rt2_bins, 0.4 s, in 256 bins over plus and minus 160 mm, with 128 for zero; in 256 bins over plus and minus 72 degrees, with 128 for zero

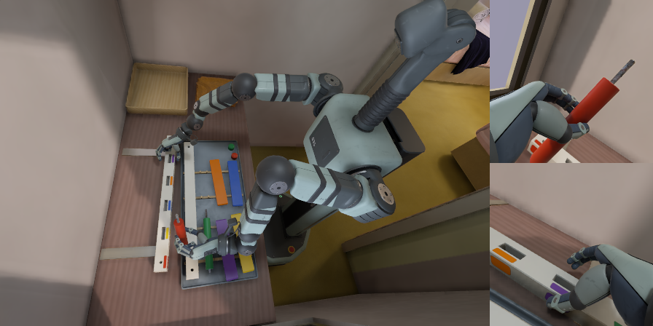R 651 -155 831, 9 48 -87, 99 0 10, 59, tips 13 2 104, 20 74 105, 6 74 105, -9 34 54. L 582 219 990, 75 -63 -21, -66 -74 -13, 22, tips 12 -18 104, 20 -53 105, 5 -53 106, -8 -36 47. Base. Camera 546 391 1727, -22 -49 -84, -98 11 19

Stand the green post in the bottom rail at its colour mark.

0 105 163 150 124 124 128 74 128 129 128 128 128 128 128 128 128 128 128 128 172 165 116 107 122 135 231 128 128 128 128 128 128 128 128 128 128 128 128 128 128 128
